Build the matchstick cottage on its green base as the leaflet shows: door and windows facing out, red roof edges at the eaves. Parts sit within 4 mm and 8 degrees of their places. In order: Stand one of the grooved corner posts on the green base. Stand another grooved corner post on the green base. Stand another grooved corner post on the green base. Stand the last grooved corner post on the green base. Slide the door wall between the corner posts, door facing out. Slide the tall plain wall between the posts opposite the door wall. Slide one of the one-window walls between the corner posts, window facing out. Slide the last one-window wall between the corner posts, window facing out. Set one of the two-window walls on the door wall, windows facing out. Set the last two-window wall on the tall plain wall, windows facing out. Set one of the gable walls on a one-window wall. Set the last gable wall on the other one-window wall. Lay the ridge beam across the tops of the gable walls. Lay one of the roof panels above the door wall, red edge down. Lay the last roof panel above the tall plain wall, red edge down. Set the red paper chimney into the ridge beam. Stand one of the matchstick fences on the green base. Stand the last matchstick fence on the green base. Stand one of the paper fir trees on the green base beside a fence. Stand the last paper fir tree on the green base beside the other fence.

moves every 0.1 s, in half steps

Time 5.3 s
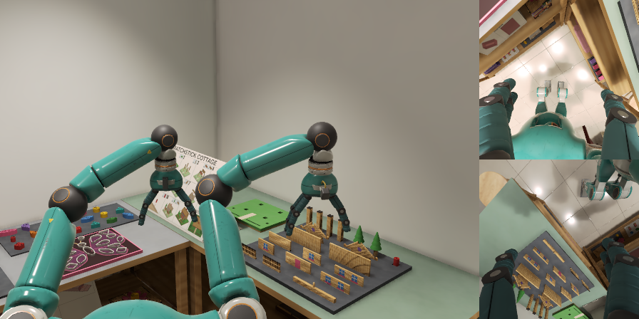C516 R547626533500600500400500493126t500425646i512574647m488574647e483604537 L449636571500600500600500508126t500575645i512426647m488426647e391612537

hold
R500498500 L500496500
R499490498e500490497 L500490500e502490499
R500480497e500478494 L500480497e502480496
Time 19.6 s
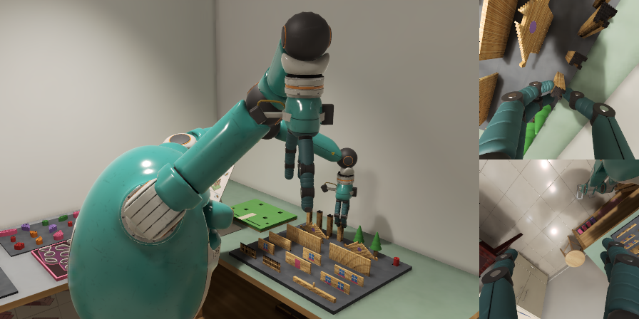C516 R523564439500600500500500600126t500425646i512574647m488574647e514542503 L590674651500600499543501590011t500513646i512485647m488486646e521586650

Lt500501500m500504500
Lm500504501
Lm500504500
Lm500505500
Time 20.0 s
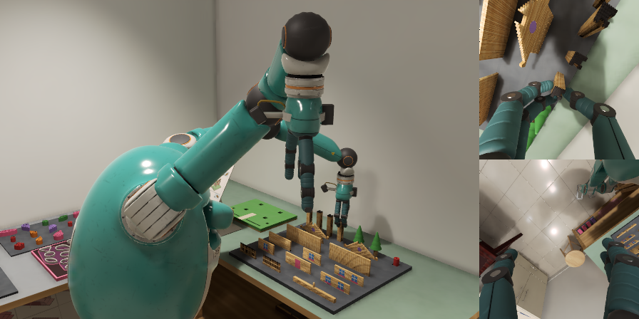C516 R524564439500600500500500600126t500425646i512574647m488574647e514542503 L590674651500600499543501590010t500514646i512484647m488490647e521586651

Lt500498499i500501500m500501499
Lt500495498i500503499m500503499
Lt500495500i500504500m500503500
L500490500t500499500i500501500m500500501
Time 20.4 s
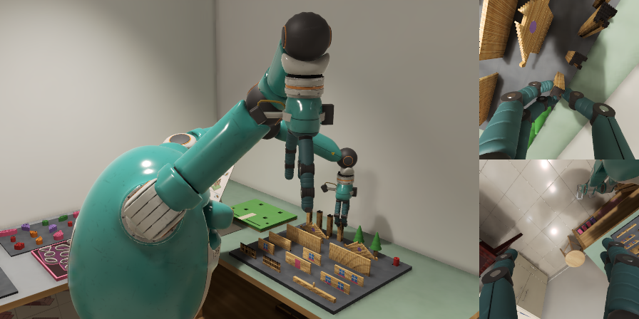C516 R524564439500600500500500600126t500425646i512574647m488574647e514542503 L590674651500600499543501590005t500512645i512484647m488494646e521586650

L500480500t500498499i500504499m500502499
L500474500t500494497i500507497m500504498
L499472501t500493496m500505497
L499458501t500492497i500508497m500504498
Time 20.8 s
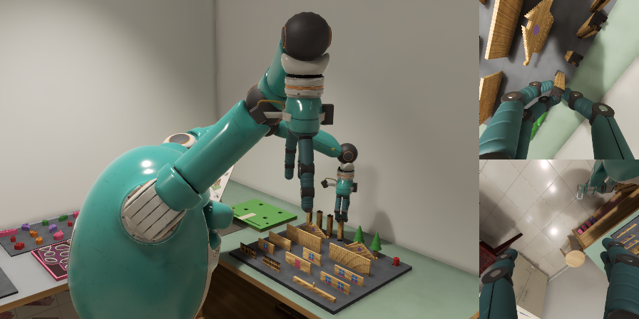C516 R523564439500600500500500600126t500425646i512574647m488574647e514542503 L590669651500600499543501590002t500510645i512484647m488497645e520583651

L497442503
L494420511500500497500t500494498i500509497
L487404524e466444516
L475404546500502494500
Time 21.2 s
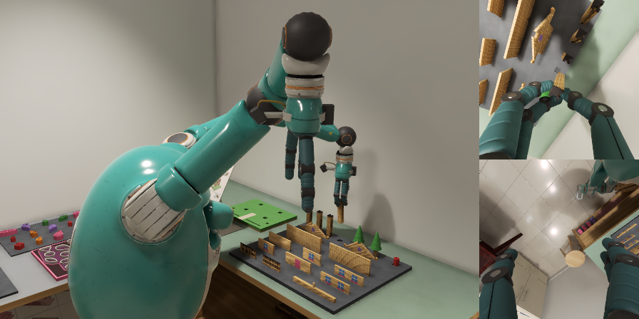C516 R524564439500600500500500600126t500425646i512574647m488574647e514542503 L589653653502600499543500590001t500510645i512484647m488498644e516574654

L462420567500502494500
L447452589497500494500
L437484599497500494500e423504567
L425504599500500494500
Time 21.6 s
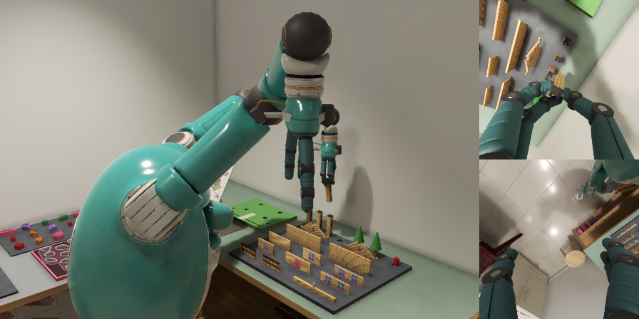C516 R523564439500600500500500600126t500425646i512574647m488574647e514542503 L579641671507600498543499590001t500510645i512484647m488498644e501569665

L418512591500500494500
L413518583499500493500
L408522577499502493500
L402526571500502494500
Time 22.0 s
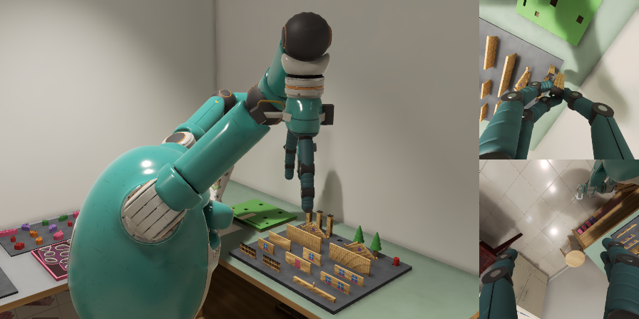C516 R524564439500600500500500600126t500425646i512574647m488574647e514542503 L560645689512599498544497590001t500510645i512484647m488498644e481572678

L398528567499500496500
L398528564499500496500
L399528563499500493500
L399528563499500493500
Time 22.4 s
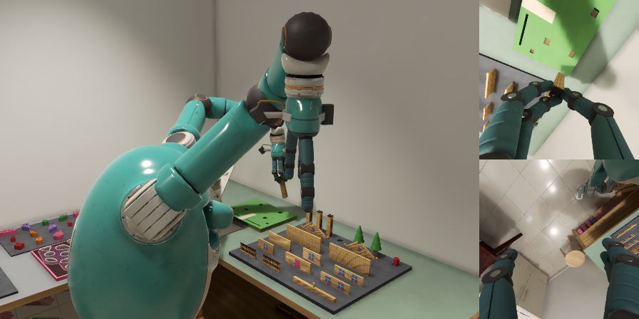C516 R524564439500600500500500600126t500425646i512574647m488574647e514542503 L541650701516599497544496590001t500510645i512484647m488498644e459577684

L397530562499502493500
L397530562
L402532560499500496500e429524495
L417536552
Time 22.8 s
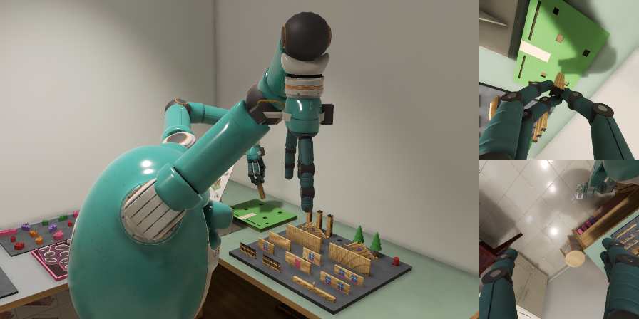C516 R523564439500600500500500600126t500425646i512574647m488574647e514542503 L517657716521598496544494589001t500510645i512484647m488498644e441582683

L433540539500500497500
L458540526
L480536514
L496520504
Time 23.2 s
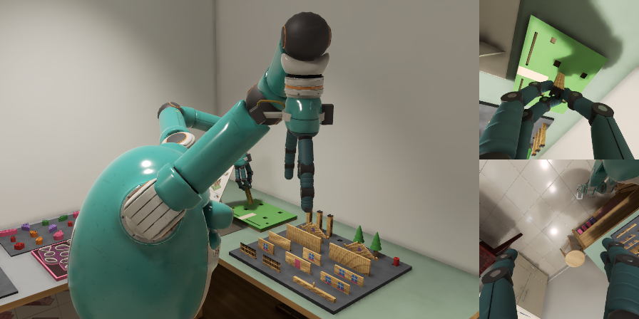C516 R523564439500600500500500600126t500425646i512574647m488574647e514542503 L507666722522597496544494589001t500510645i512484647m488498644e437584683

L500506500
hold
hold
L500500500
L497504500499500501500
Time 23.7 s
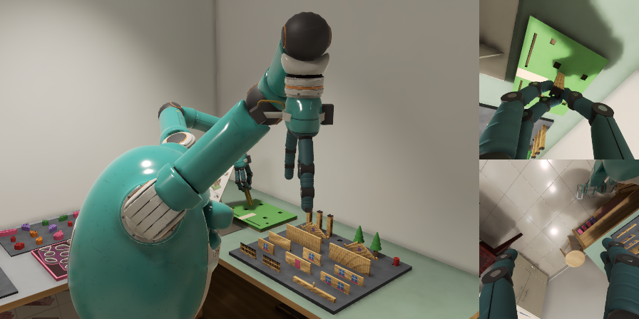C516 R523564439500600500500500600126t500425646i512574647m488574647e514542503 L507666722522597496544494589001t500510645i512484647m488498644e437584683

L494506503497500503500
L493508504498498504500
L493508504498498504500
L493508501497500506500
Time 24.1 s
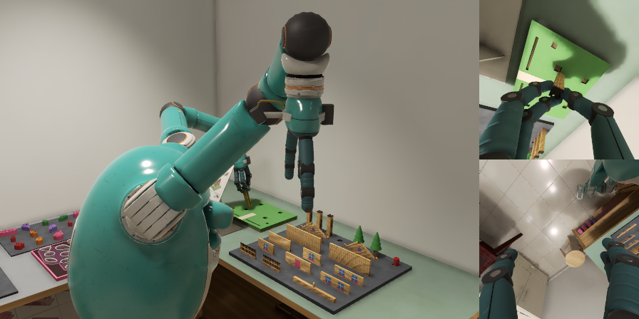C516 R524564439500600500500500600126t500425646i512574647m488574647e514542503 L505668723519598495544496590001t500510645i512484647m488498644e439584683

L493508501497500506500
L494510503498498504500
L494508503e516488502
L496506501500500503500t500495498i500510496e513488499
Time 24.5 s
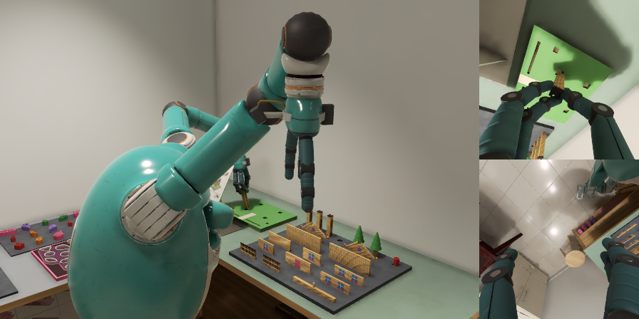C516 R524564439500600500500500600126t500425646i512574647m488574647e514542503 L504670723517598493543499590001t500510645i512484647m488498644e441582684

L497506500e507494499
L497504500e501494499
L494502500e500494500
L494502500e501494499
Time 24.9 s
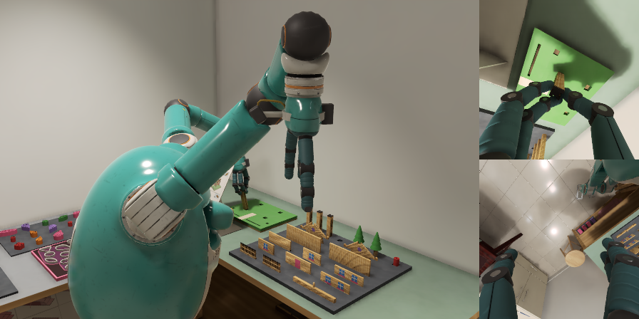C516 R523564439500600500500500600126t500425646i512574647m488574647e514542503 L503671723516599493543499590001t500510645i512484646m488498644e442581683

L500502500500500503500e511494500
L506504500501500510500
L510504499501500513500
L513506499501500513500
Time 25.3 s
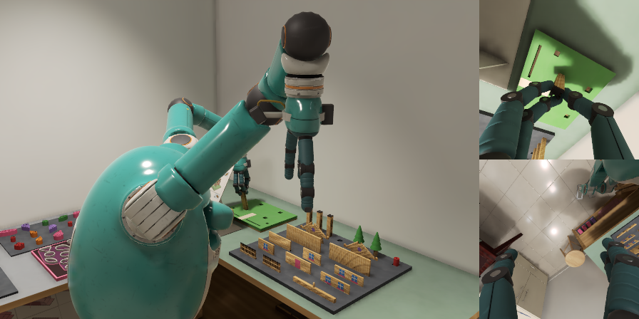C516 R523564439500600500500500600126t500425646i512574647m488574647e514542503 L504671723510599494543501590001t500510645i512484646m488499644e447580684

L513506499501500513500
L513504499502500514500
L511504500502500514500
L513504499501500513500
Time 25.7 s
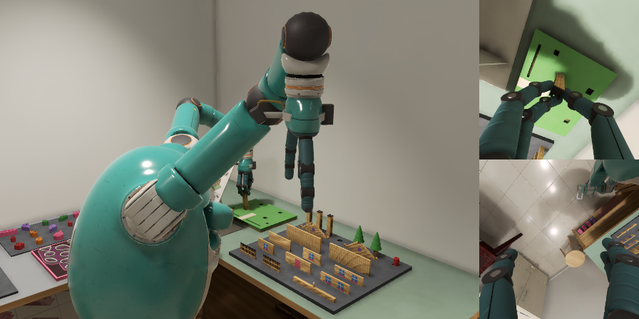C516 R523564439500600500500500600126t500425646i512574647m488574647e514542503 L506673723500600495543504590001t500510645i512484646m488499644e454580684

L510506499500500511500
L507506499501500510500
L503504500
L503502500
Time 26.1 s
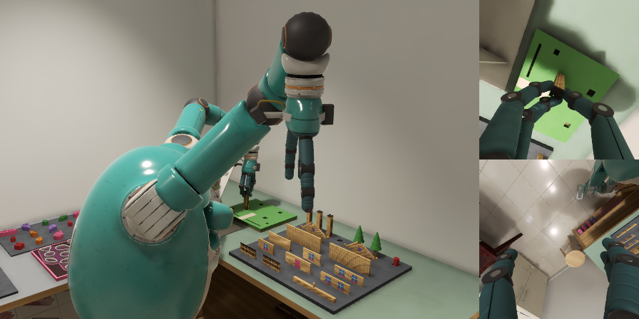C516 R524564439500600500500500600126t500425646i512574647m488574647e514542503 L508674723494600496543507590001t500510645i512484646m488499644e460580684

hold
hold
Lt500496499i500508498m500501500
Lt500498499i500503499
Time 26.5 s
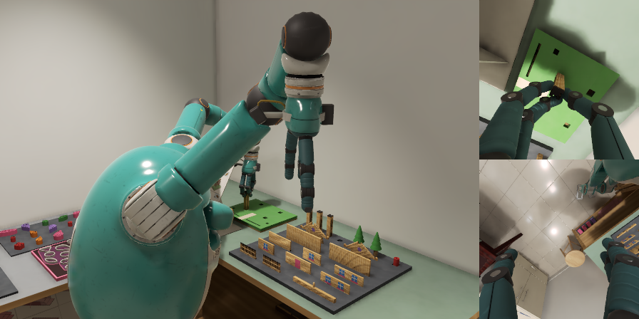C516 R524564439500600500500500600126t500425646i512574647m488574647e514542503 L508674723494600496543507590002t500510645i512484646m488499644e460580684

Lt500501500i500499500m500499500
Lt500502500i500498500m500498500
Lt500503500i500497500m500496500
Lt500504500i500496500m500495500
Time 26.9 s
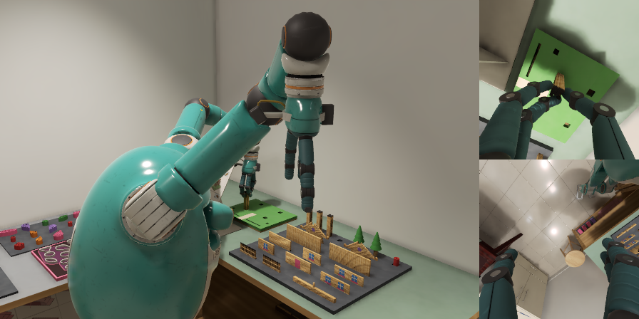C516 R524564439500600500500500600126t500425646i512574647m488574647e514542503 L508674723494600496543507590007t500513645i512482647m488496644e460580684

Lt500512500i500489500m500482502
Lt500512500i500491500m500481502
Li500495500m500484502
Li500501500m500491501
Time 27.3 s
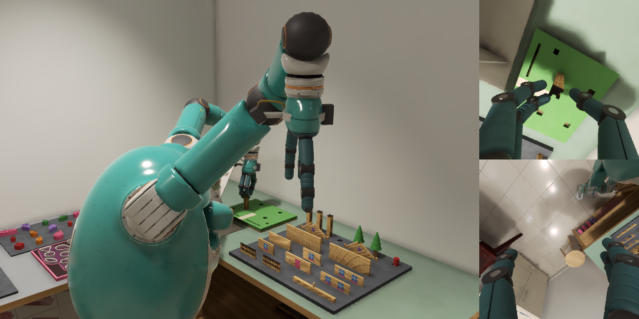C516 R523564439500600500500500600126t500425646i512574647m488574647e514542503 L508674723494600496543507590032t500525645i512473647m488478646e460580684

Lt500502500i500502500
hold
L500498500
L500486500
L503468500
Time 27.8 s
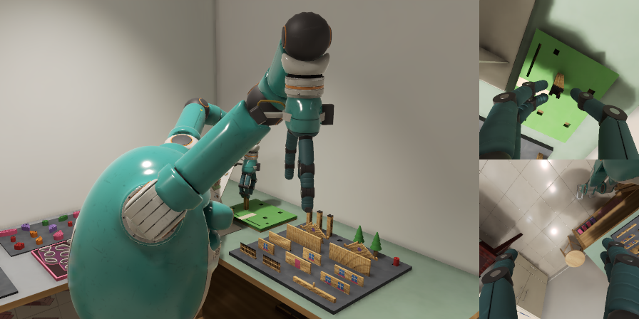C516 R524564439500600500500500600126t500425646i512574647m488574647e514542503 L508673723494600496543507590033t500526645i512475647m488476647e460580684

L517452492
L535444475
L562456452
L584474431501500499500
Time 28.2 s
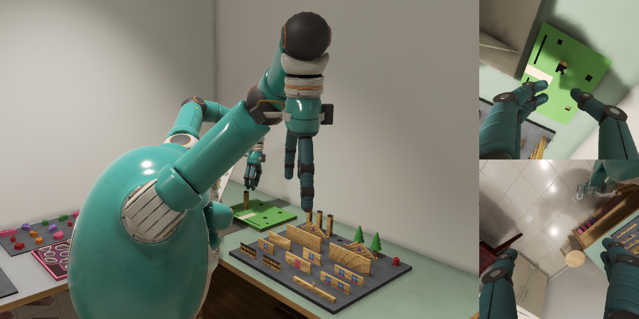C516 R523564439500600500500500600126t500425646i512574647m488574647e514542503 L515662718494600496543506590033t500526645i512475647m488476647e458579684

L595488420
L595494418500500497500
L595498418502500496500
L595498418
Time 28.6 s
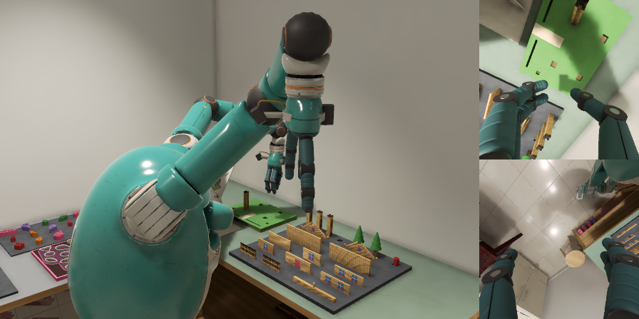C516 R524564439500600500500500600126t500425646i512574647m488574647e514542503 L535661700496600497543505590033t500526645i512475647m488476647e470578682

L595498418503500497500
L595498418
L598498418502500496500
L597498419
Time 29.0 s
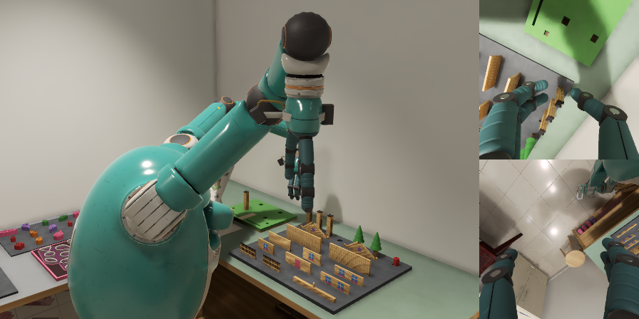C516 R524564439500600500500500600126t500425646i512574647m488574647e514542503 L556660683497600499543502590033t500526645i512475647m488476647e487578677

L594498419502500496500
L593500420
L584508429
L569518440501500499500
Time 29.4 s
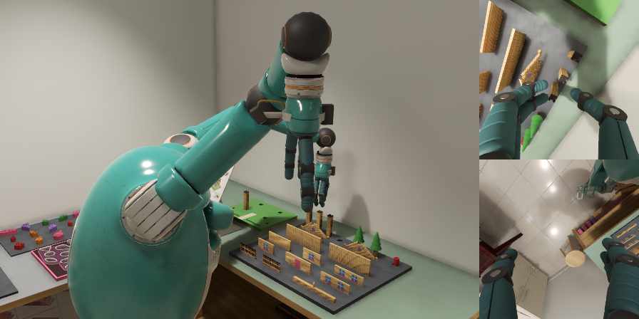C516 R524564439500600500500500600126t500425646i512574647m488574647e514542503 L576661666499600499543501590033t500526645i512475647m488476647e504581667

L545526460
L525530479500502497500
L509522495
hold
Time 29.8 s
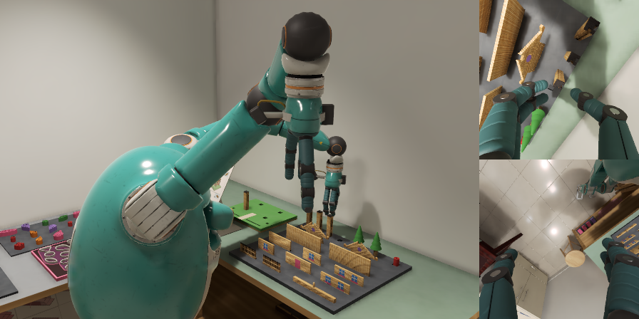C516 R524564439500600500500500600126t500425646i512574647m488574647e514542503 L582666660500600500544500590033t500526645i512475647m488476647e511585663

hold
hold
L499516501t500497500i500503500m500503500
L499532501499498499500t500496500i500505500m500505500
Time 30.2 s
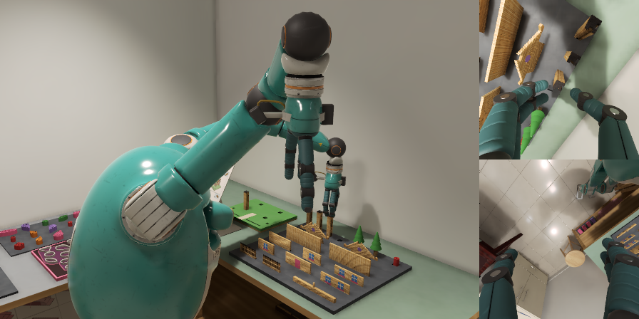C516 R523564439500600500500500600126t500425646i512574647m488574647e514542503 L582668660500600500544500590031t500525645i512476647m488477647e511585663

L500538500t500496500i500505500m500505500
L501532499t500496500i500505500m500505500
L500518500t500496500i500505500m500505500
L499506499t500496500i500505500m500505500
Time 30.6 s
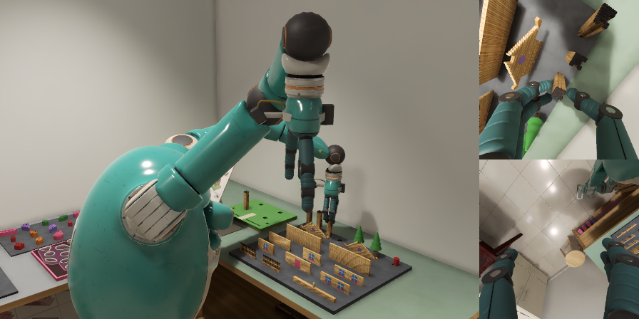C516 R524564439500600500500500600126t500425646i512574647m488574647e514542503 L582674660501600499543501590020t500520645i512482647m488483647e512588663

L500500500t500496500i500505500m500505500
L500500500t500496500i500505500m500505500
Lt500496500i500505500m500505500
Lt500496500i500505500m500505500
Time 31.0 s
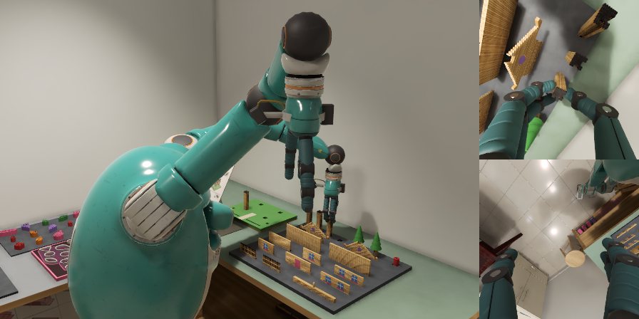C516 R524564439500600500500500600126t500425646i512574647m488574647e514542503 L582674660501600499543501590011t500516645i512487647m488488647e512588663

Lt500501500i500501500m500505500
Lm500505500
Lm500505500
Lt500496499i500504499m500501499
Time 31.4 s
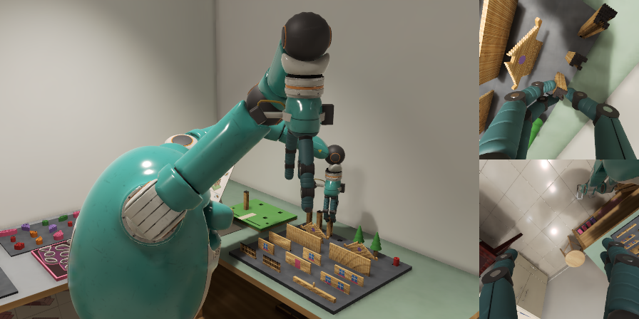C516 R524564439500600500500500600126t500425646i512574647m488574647e514542503 L582674660501600499543501590009t500517645i512487647m488494647e512588663

Lt500492498i500507498m500502498
Lt500490497i500509497m500504497
L500498500
L500490500i500510496
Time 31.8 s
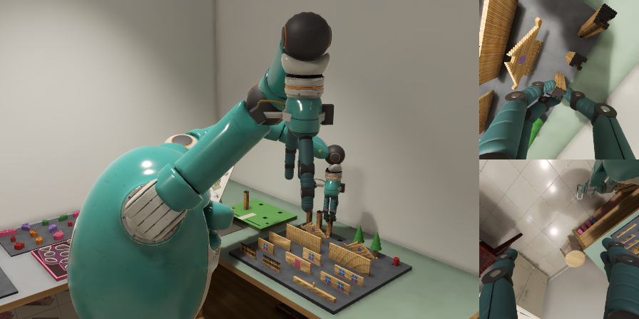C516 R524564439500600500500500600126t500425646i512574647m488574647e514542503 L582674660501600499543501590004t500513645i512488647m488497644e512588663

L500480500e500484497
L500476500
L500472500
L499460501500504500500
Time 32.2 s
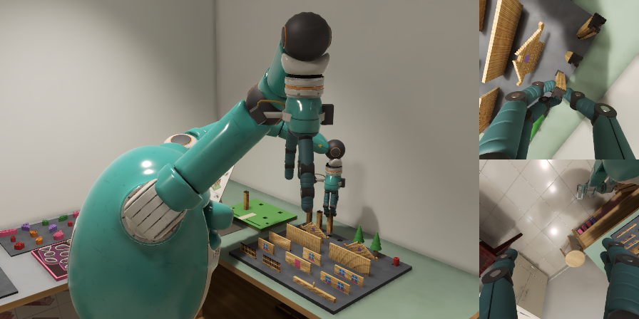C516 R524564439500600500500500600126t500425646i512574647m488574647e514542503 L582668660501600499543501590004t500513645i512488647m488498644e511585662

L497442503499508501500
L489418505499518501500
L480404511496530501500
L458404523493540501500
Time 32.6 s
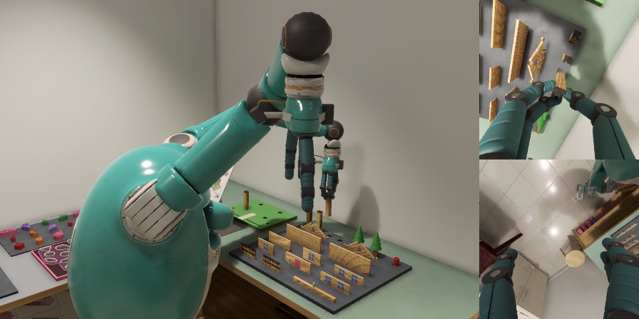C516 R523564439500600500500500600126t500425646i512574647m488574647e514542503 L579650662500600497558503582004t500513645i512488647m488498644e507578665

L434418535493548504500
L414452549494552503500
L405488560493554504500
L408512574494554506500
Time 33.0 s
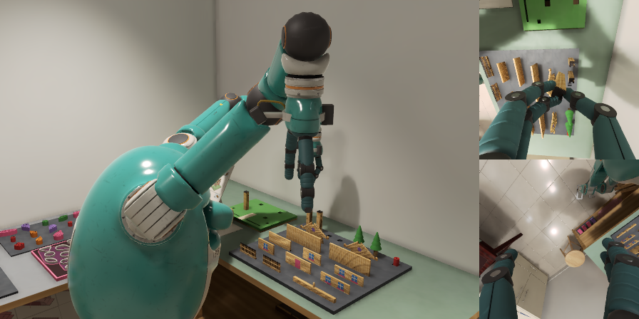C516 R523564439500600500500500600126t500425646i512574647m488574647e514542503 L560642673496600493584507554004t500513645i512488647m488498644e491575674

L417522584494554506500
L424528591494552506500
L431530596496552507500
L438534597496554507500
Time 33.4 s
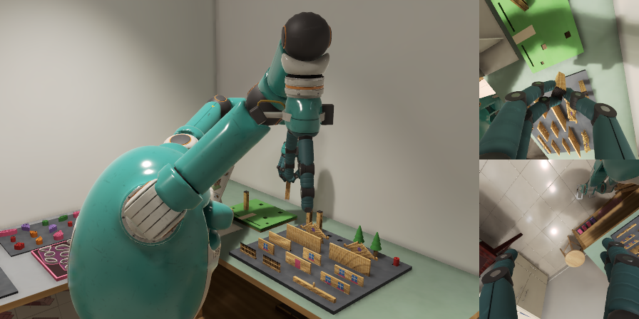C516 R523564439500600500500500600126t500425646i512574647m488574647e514542503 L545648693489599492598512518004t500513645i512488647m488498644e480577680

L442536599496554507500e496510507
L444536600497554508500e506512500
L447536601498554507500
L445540602500552506500
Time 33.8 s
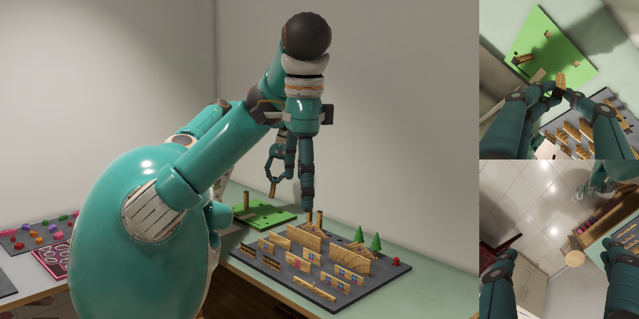C516 R524564439500600500500500600126t500425646i512574647m488574647e514542503 L532656715481598495596518479004t500513645i512488647m488498644e480581680

L447540598500548506500
L454542585500536506500
L464544567501524504500
L478542540501512501500t500496499i500509497m500499501
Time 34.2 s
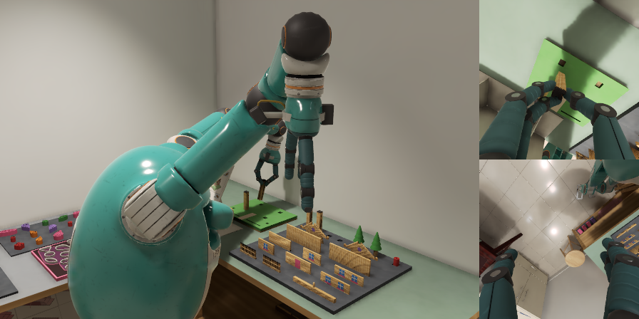C516 R524564439500600500500500600126t500425646i512574647m488574647e514542503 L523665731477597500588521458004t500513645i512488647m488498644e484588680

L490536518t500499500i500507498m500497502
L497522506501502499500i500507497
hold
Lt500497499m500499500
